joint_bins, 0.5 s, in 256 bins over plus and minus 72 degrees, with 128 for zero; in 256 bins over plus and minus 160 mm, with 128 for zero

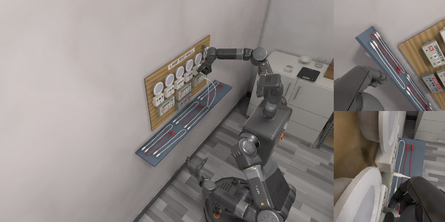R joints -49 146 50 75 107 -73 143, 611 -278 1178, 51 44 -74, -10 -82 -56, 0, tips 17 37 105, 18 57 108, 6 45 63, -10 43 56, -22 42 51. L joints -64 33 42 136 125 -34 24, 242 286 1010, 36 -93 -6, -88 -36 32, 96, tips 15 12 123, 21 -106 124, 4 -106 125, -13 -107 122, -28 -104 102. Torso joints 330. Base. Camera -169 984 2149, 49 -55 -68, -77 -63 -5

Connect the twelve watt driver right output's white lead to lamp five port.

127 128 128 127 128 129 127 1 128 128 128 128 128 128 128 128 128 128 128 128 128 128 128 128 128 128 128 128 128 128 255 128 128 128 128 128 128 128 128 128 128 128 128 128 128 128 128 128 128 128
